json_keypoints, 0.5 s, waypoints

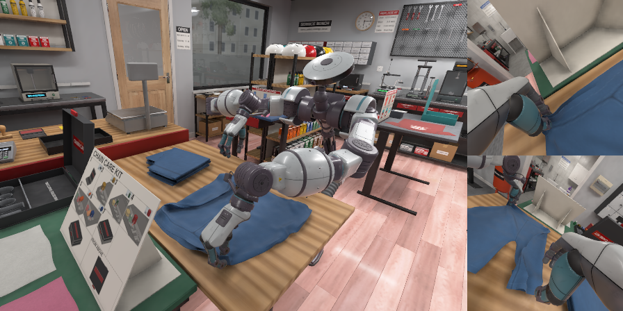R 681 -145 152, 2 0 -100, 100 0 2, 56, tips 21 19 153, 30 96 155, 6 96 155. L 1079 193 37, -9 0 -100, -100 1 9, 0, tips 22 -45 154, 32 -63 155, 5 -58 154. Base. Camera 1432 557 572, -67 -63 -39, -69 72 5
{"right": {"points": [678.7, -145.1, 271.7, 642.8, -144.8, 151.0, 719.0, -145.0, 152.4], "thumb": [21.1, 19.4, 152.7], "index": [29.6, 96.1, 154.6], "middle": [5.6, 95.8, 154.6]}, "left": {"points": [1089.7, 193.0, 156.4, 1069.3, 193.5, 37.8, 1089.2, 193.3, 36.0], "thumb": [21.9, -45.3, 153.9], "index": [31.8, -63.0, 155.1], "middle": [4.8, -57.9, 153.8]}, "base": [0.0, 0.0, 0.000]}

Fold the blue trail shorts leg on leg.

{"right": {"points": [657.9, -143.7, 266.6, 620.5, -143.0, 146.3, 697.2, -143.1, 146.9], "index": [29.4, 96.5, 154.4]}, "left": {"points": [1089.9, 193.0, 156.3, 1069.5, 193.5, 37.6, 1089.5, 193.3, 35.9], "thumb": [25.2, -77.0, 140.9], "index": [28.3, -42.9, 146.1], "middle": [6.5, -51.0, 149.8]}, "base": [0.0, -0.1, 0.000]}
